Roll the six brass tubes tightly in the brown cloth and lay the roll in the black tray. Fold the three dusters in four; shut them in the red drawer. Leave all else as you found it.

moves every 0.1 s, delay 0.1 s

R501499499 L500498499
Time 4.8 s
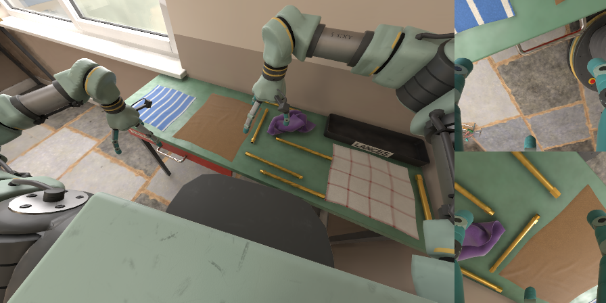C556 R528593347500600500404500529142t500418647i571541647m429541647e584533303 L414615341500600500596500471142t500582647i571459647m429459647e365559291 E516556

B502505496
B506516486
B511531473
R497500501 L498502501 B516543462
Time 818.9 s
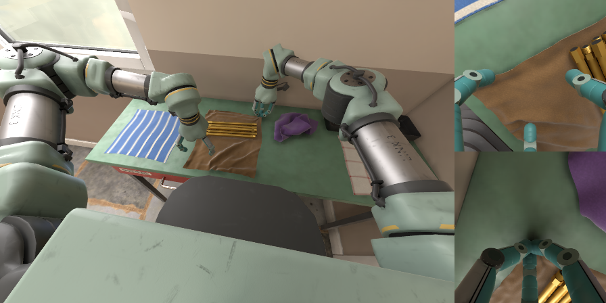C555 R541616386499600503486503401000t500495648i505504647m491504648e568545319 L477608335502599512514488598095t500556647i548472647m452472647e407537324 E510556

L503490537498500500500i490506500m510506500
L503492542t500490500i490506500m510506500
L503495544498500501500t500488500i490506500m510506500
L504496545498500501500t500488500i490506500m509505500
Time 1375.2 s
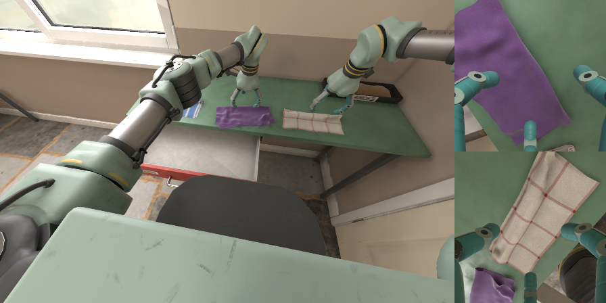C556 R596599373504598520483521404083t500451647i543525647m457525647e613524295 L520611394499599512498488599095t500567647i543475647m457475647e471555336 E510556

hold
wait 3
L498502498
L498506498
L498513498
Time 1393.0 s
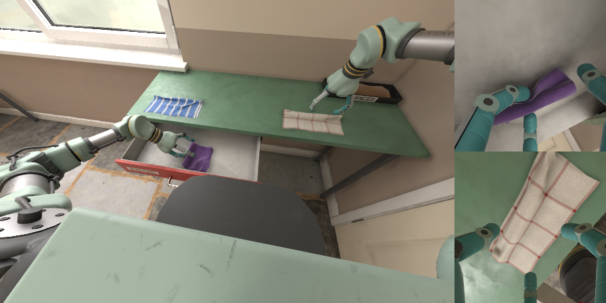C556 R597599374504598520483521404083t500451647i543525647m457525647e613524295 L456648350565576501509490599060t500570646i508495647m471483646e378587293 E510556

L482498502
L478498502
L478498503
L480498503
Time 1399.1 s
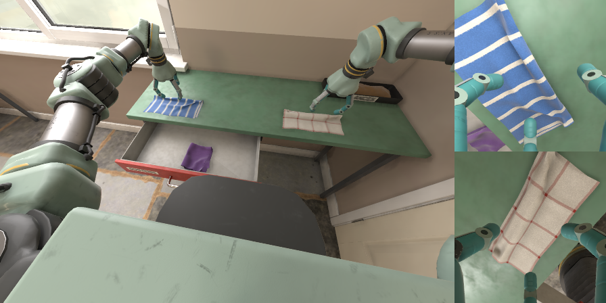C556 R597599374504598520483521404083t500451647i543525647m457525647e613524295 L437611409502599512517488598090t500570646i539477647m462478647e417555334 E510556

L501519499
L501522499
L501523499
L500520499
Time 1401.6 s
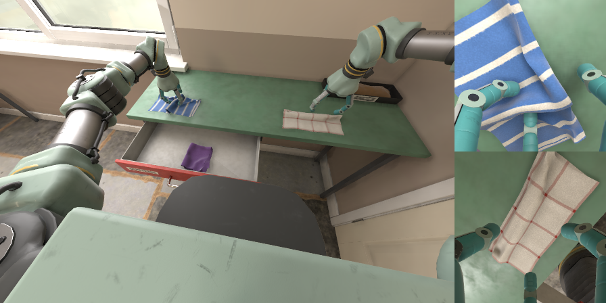C556 R597599374504598521483521404083t500451647i543525647m457525647e613524295 L437622410502599512517488598060t500570646i519489647m480489647e419561334 E510556

hold
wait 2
Li488507496m512506496
Lm512506496
Li488507496m512507496
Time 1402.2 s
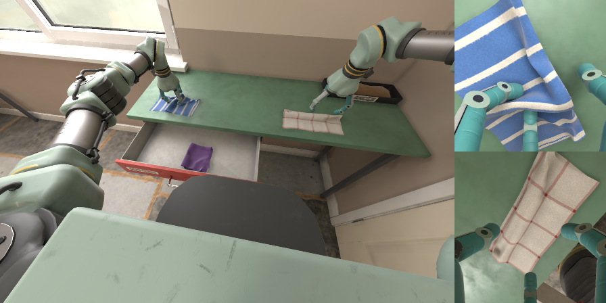C556 R597599374504598521483521404083t500451647i543525647m457525647e613524295 L437622410502599512517488598053t500570646i515492646m485492646e419561334 E510556

Li492504497m509505497
hold
hold
hold
hold
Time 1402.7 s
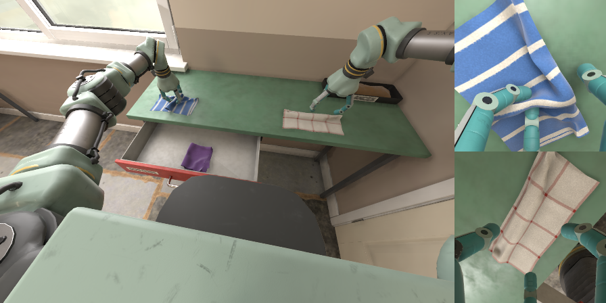C556 R597599374504598520483521404083t500451647i543525647m457525647e613524295 L437622410502599512517488598042t500570646i509498645m492498645e419561334 E510556

hold
L500495498
L500491498
L500487498
L500485498
L500485498
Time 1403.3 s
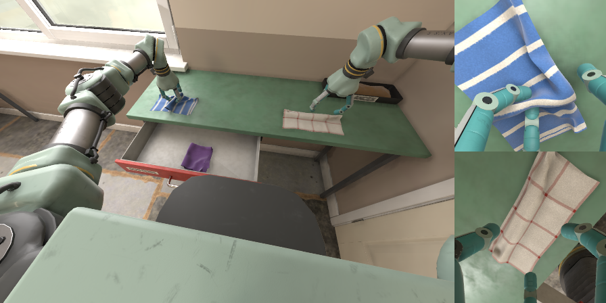C556 R597599373504598520483521404083t500451647i543525647m457525647e613524295 L437620410502599512517488598042t500570646i509498645m492498645e419560334 E510556

L500486498
L500485497
L499483496
L498477494
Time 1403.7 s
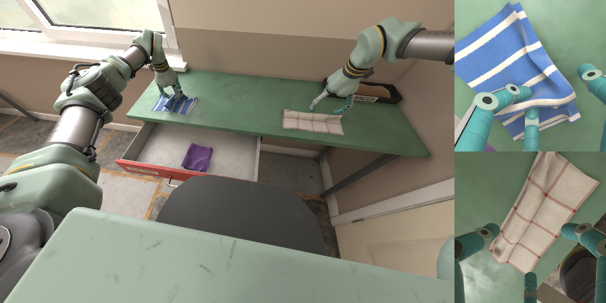C556 R597599374504598520483521404083t500451647i543525647m457525647e613524295 L437616410502599512517488598042t500570646i509498645m492498645e418558334 E510556

L497473492
L496469491
L495467490
L493469488
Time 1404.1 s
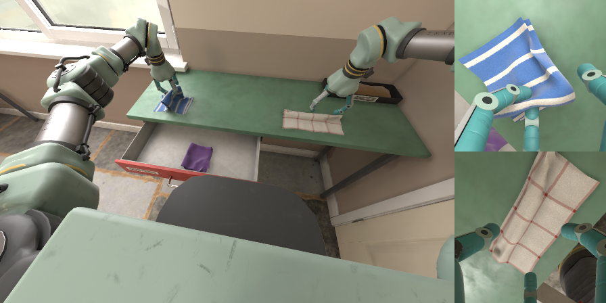C556 R597599373504598520483521404083t500451647i543525647m457525647e613524295 L436608408502599512517488598042t500570646i509498645m492498645e415554333 E510556

L491471486
L487475483
L484478481
L482480479
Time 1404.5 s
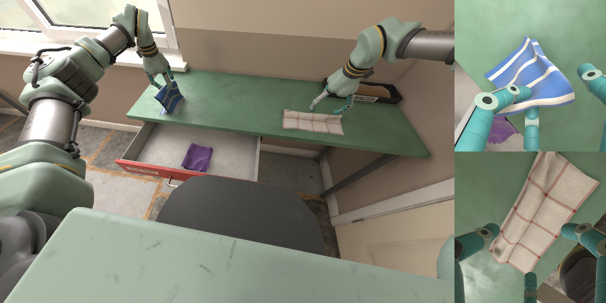C556 R597599374504598520483521404083t500451647i543525647m457525647e613524295 L433600404502599512517488598042t500570646i509498645m492498645e409549330 E510556

L481481478e477497487
L481481478
L481482478
L484484481
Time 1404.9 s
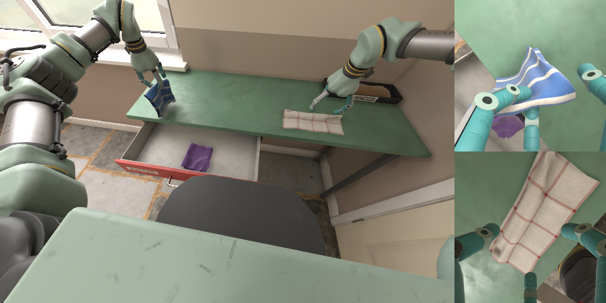C556 R597599374504598520483521404083t500451647i543525647m457525647e613524295 L427594398502599512517488598042t500570646i509498645m492498645e401547326 E510556

L487487485
L492491490
hold
hold
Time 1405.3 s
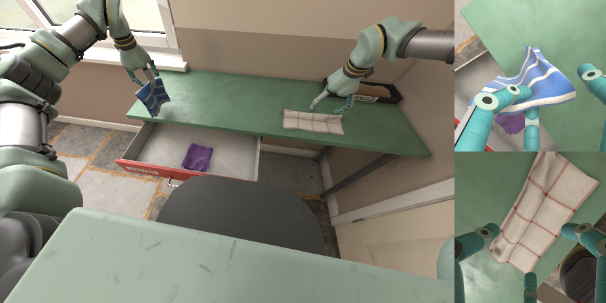C556 R597598374504598521483521404083t500451647i543525647m457525647e613524295 L423590393502599512517488598042t500570646i509498645m492498645e395546322 E510556

hold
hold
hold
hold
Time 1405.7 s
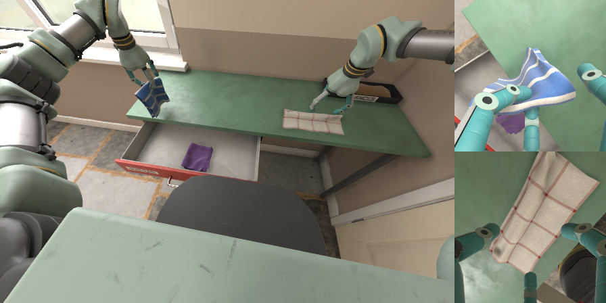C556 R597598374504598520483521404083t500451647i543525647m457525647e613524295 L422590393502599512517488598042t500570646i509498645m492498645e395545322 E510556

hold
hold
hold
hold
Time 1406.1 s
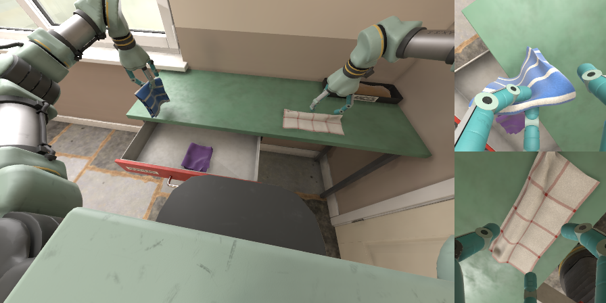C556 R597598374504598520483521404083t500451647i543525647m457525647e613524295 L422590393502599512517488598042t500570646i509498645m492498645e395545322 E510556

hold
hold
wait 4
L488499488
L475500478
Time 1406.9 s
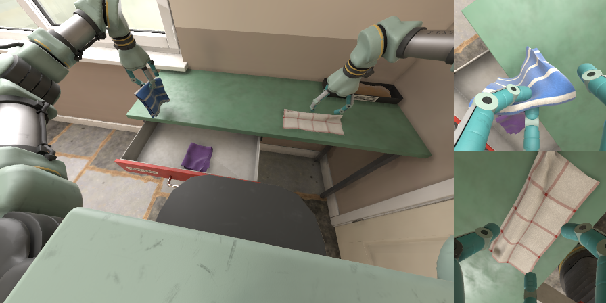C556 R597598374504598520483521404083t500451647i543525647m457525647e613524295 L422590393502599512517488598042t500570646i509498645m492498645e395545322 E510556

L463501469
L459502466
L458502466
L459502466
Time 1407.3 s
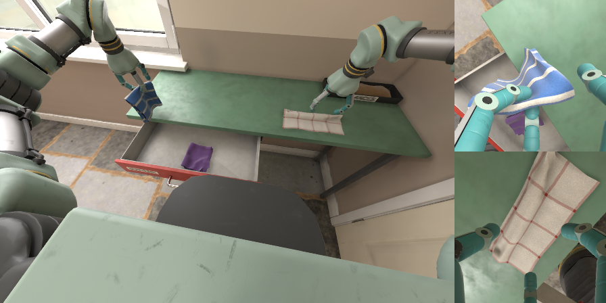C556 R597598373504598520483521404083t500451647i543525647m457525647e613524295 L413591386502599512517488598042t500570646i509498645m492498645e386546314 E510556

L459502466
L460502466
L461505467
L463508469500500501500
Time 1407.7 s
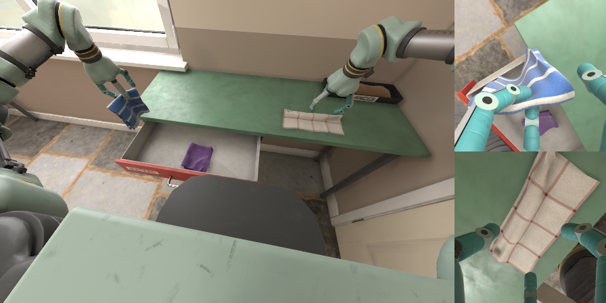C556 R597598374504598520483521404083t500451647i543525647m457525647e613524295 L400592376502599512517488598042t500570646i509498645m492498645e376547303 E510556

L467515473
L472522476500500502500
L477531481500500502500
L482539484501500503500
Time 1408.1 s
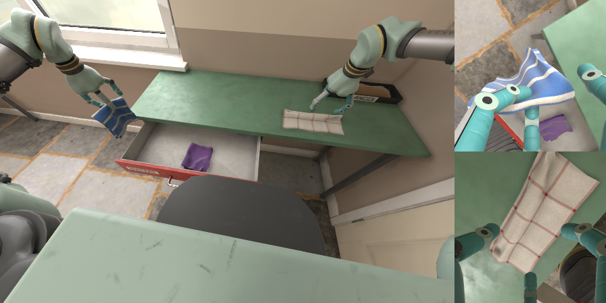C556 R597598374504598521483521404083t500451647i543525647m457525647e613524295 L389596367501599512517488598042t500570646i509498645m492498645e369549293 E510556

L485544487501500503500
L489545489501500504500
L496534491501500504500
L504522494501500504500
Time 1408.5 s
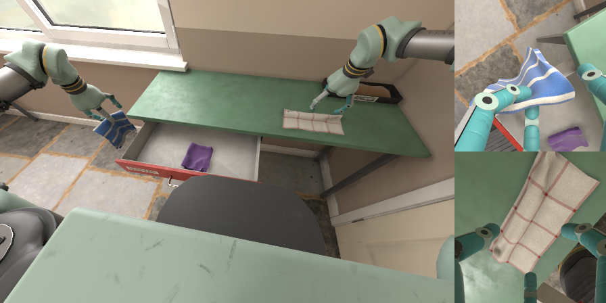C556 R597598374504598520483521404083t500451647i543525647m457525647e613524295 L384609363498599513517488598042t500570646i509498645m492498645e366552287 E510556

L514511495501500505500
L520508496501500507500
L524508495501500508500
L525509495502500509500
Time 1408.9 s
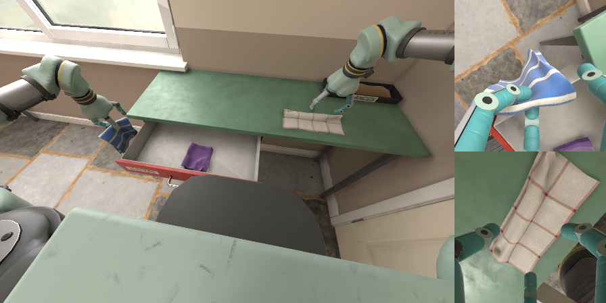C556 R597598374504598520483521404083t500451647i543525647m457525647e613524295 L386616361493599514518488598042t500570646i509498645m492498645e366554287 E510556

L525510494502500509500
L526509494502500509500
L526509494502500508500
L526508495502500509500
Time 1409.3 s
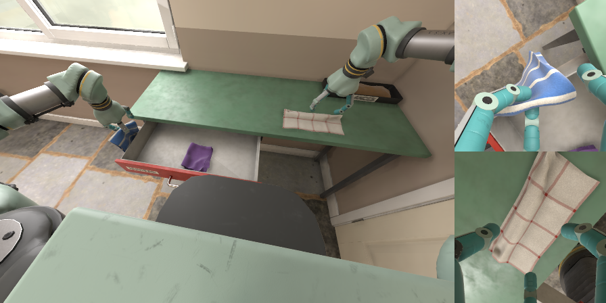C556 R597598374504598520483521404083t500451647i543525647m457525647e613524295 L393619360483597515519488597042t500570646i509498645m492498645e367556290 E510556

L526509495501500509500
L527508495501500509500
L527508495501500509500
L526508495502500509500
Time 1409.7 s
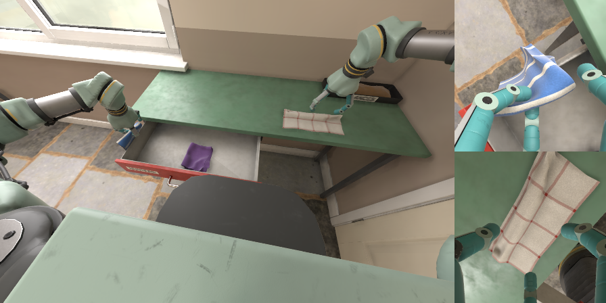C556 R597598374504598520483521404083t500451647i543525647m457525647e613524295 L401623359474595517520488597042t500570646i509498645m492498645e371558295 E510556

L526509495502500510500
L525510494502500510500
L524512495502500510500e521505526
L522514495502500509500e522502526
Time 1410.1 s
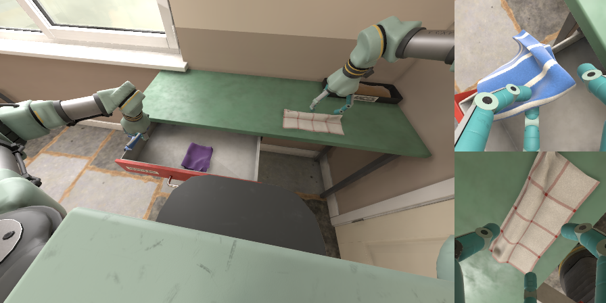C556 R597598374504598520483521404083t500451647i543525647m457525647e613524295 L409626357464592519521489597042t500570646i509498645m492498645e376560302 E510556

L521515495501500509500e524497528
L521517495501500509500e527494530
L521517495501500509500e531493532
L521517496502500509500e533492532
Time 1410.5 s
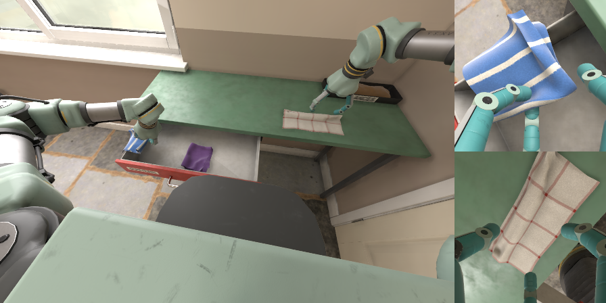C556 R597599374504598520483521404083t500451647i543525647m457525647e613524295 L415631356456587520522489597042t500570646i509498645m492498645e383560311 E510556

L519517496502500508500e533496529
L518517496502500507500e534498527
L517518496501500506500e531502523
L517519496501500506500e531507521
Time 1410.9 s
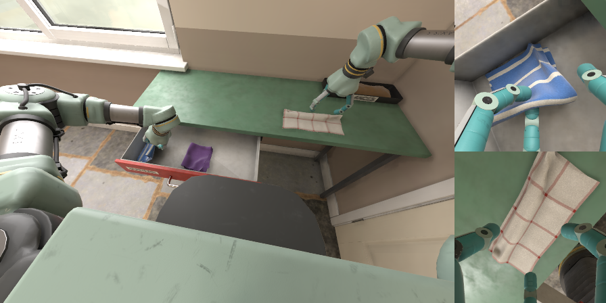C556 R597598374504598520483521404083t500451647i543525647m457525647e613524295 L421637355448583522523490597042t500570646i509498645m492498645e392558320 E510556

L517520496501500505500e531510519
L517520496501500505500e532511518
L515517497501500504500e528509515
L512513497
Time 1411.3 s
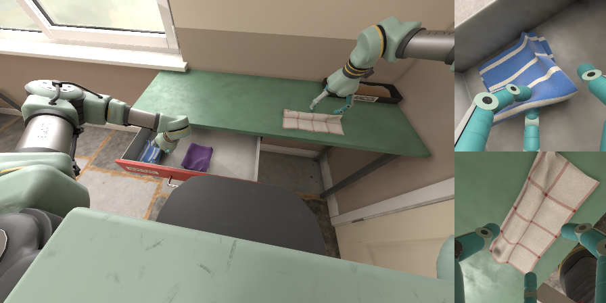C556 R597599374504598520483521404083t500451647i543525647m457525647e613524295 L426643354443579522524490597042t500570646i509498645m492498645e402560326 E510556

L507507498500500502500
hold
hold
hold
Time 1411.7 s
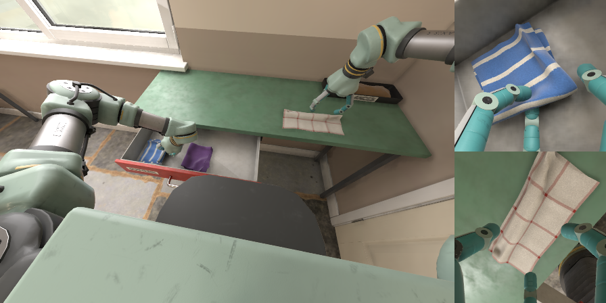C556 R597599374504598520483521404083t500451647i543525647m457525647e613524295 L429647354441577523524490597042t500570646i509498645m492498645e407562328 E510556

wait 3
L499499500
hold
hold
L500499499
hold
hold
Li508492501m498496502
hold
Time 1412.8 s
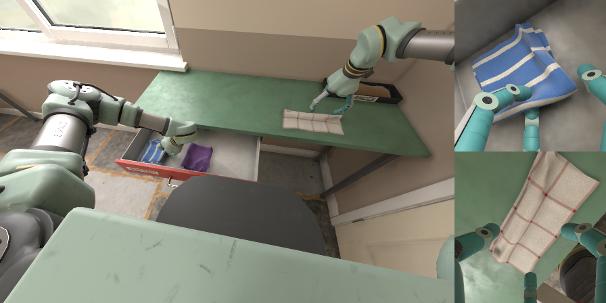C556 R597599374504598520483521404083t500451647i543525647m457525647e613524295 L429647354440577523524491597042t500570646i509498645m492498645e407562328 E510556

Li509492501
Li510493502
hold
Li505497501
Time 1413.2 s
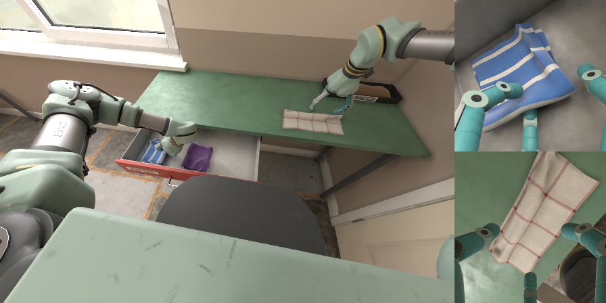C556 R597599374504598520483521404083t500451647i543525647m457525647e613524295 L429647354440577523524491597051t500570646i518490646m490495646e407562329 E510556

hold
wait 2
L499498497500500499500
L498498494500500497500e495496498
L496497490499500494500e489493495
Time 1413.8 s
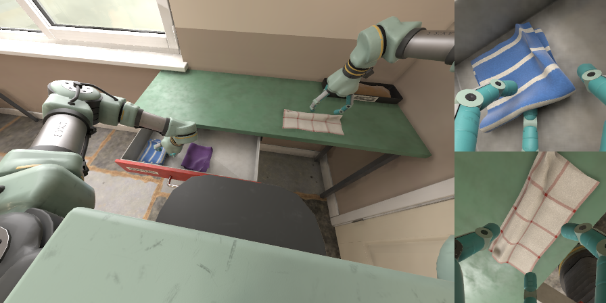C556 R597599374504598520483521404083t500451647i543525647m457525647e613524295 L429647354441577523524491597055t500570646i523487647m490494647e407562328 E510556

L495497487499500492500e484492492
L496497485498500491500
L499497484498500490500
L503498485498500489500
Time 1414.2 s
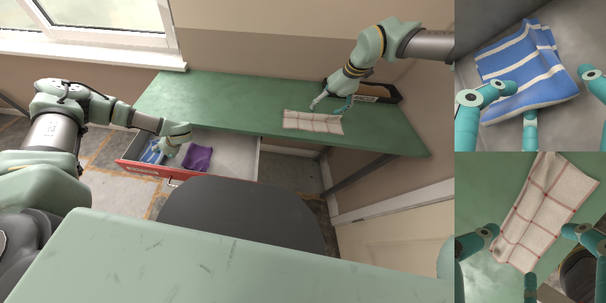C556 R597598374504598520483521404083t500451647i543525647m457525647e613524295 L428646351446581522524490597055t500570646i523487647m490494647e402560326 E510556

L506499486498500489500
L509500488499500490500
L512500491499500490500
L514499494499500491500
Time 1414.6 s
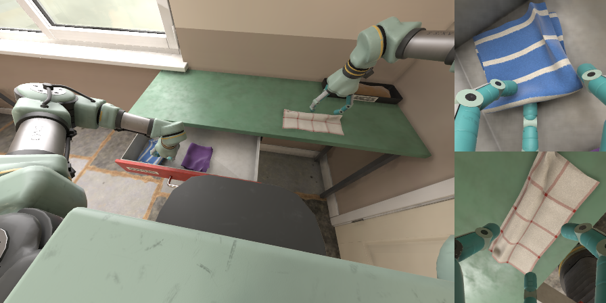C556 R597599374504598520483521404083t500451647i543525647m457525647e613524295 L430647346456588520523489597055t500570646i523487647m490494647e396560322 E510556

L515499495499500492500
L516499495498500493500
L516500495499500493500
L514499496499500494500
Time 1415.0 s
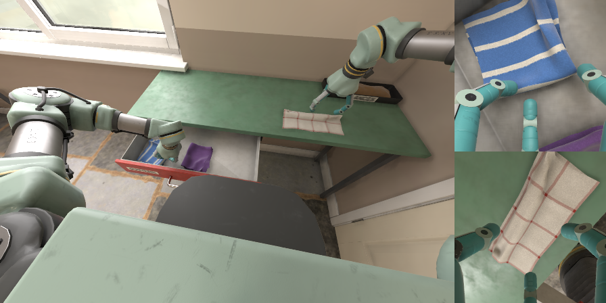C556 R597599374504598520483521404083t500451647i543525647m457525647e613524295 L434647345464591519522488597055t500570646i523487647m490494647e394561321 E510556

L511499497499500495500
hold
L503499498500500498500
hold
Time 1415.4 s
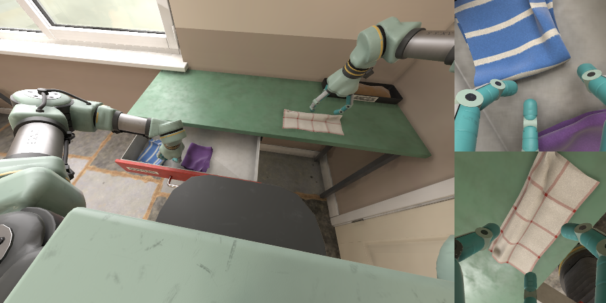C556 R597599374504598520483521404083t500451647i543525647m457525647e613524295 L439647344469594518521488597055t500570646i523487647m490494647e394562321 E510556

hold
hold
L500493500499500497500
L500488500499500494500
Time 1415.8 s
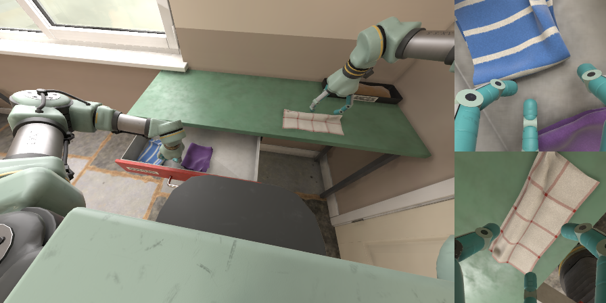C556 R597599374504598520483521404083t500451647i543525647m457525647e613524295 L439647343470594518521488597055t500570646i523487647m490494647e394562320 E510556

L501480501498500489500
L503476502497500485500
L508475503496500482500
L512476503495500481500
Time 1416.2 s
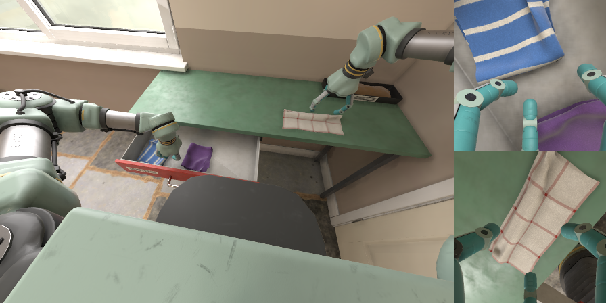C556 R597599374504598520483521404083t500451647i543525647m457525647e613524295 L440642344481597515519488597055t500570646i523487647m490494647e389560317 E510556

L515479503495500480500
L516481503494500481500
L514484503495500483500
L512487502496500486500
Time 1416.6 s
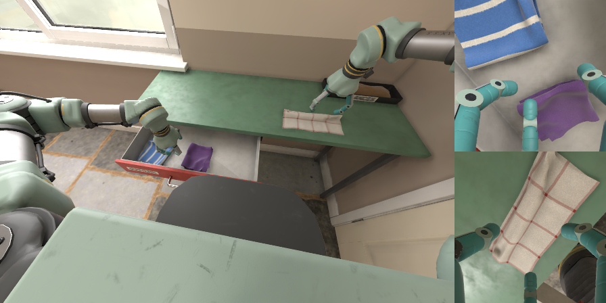C556 R597599374504598520483521404083t500451647i543525647m457525647e613524295 L445636345502600510517490598055t500570646i523487647m490494647e382559311 E510556

L508491501
hold
hold
hold
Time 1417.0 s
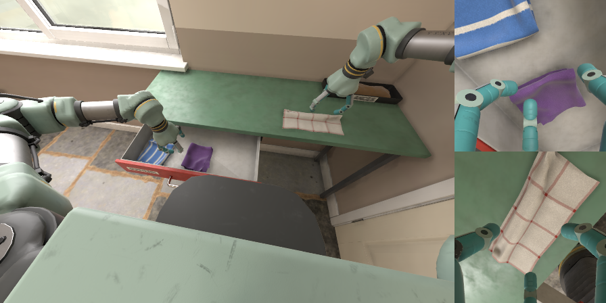C556 R597599374504598520483521404083t500451647i543525647m457525647e613524295 L447633346511599507516491598055t500570646i523487647m490494647e381559309 E510556

hold
L503500498500498500500
L507503496499497501500
L512506494498494503500
L516508493497493504500
L519510492497491505500
